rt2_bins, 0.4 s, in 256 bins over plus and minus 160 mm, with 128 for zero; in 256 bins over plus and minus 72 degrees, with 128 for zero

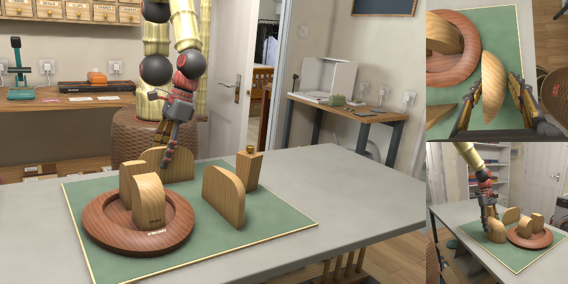R 489 24 82, 9 -29 -95, -95 -32 0, 59. Base. Camera 1430 21 453, -94 15 -32, 14 99 6

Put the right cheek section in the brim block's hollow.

0 128 128 128 128 128 128 181 128 128 128
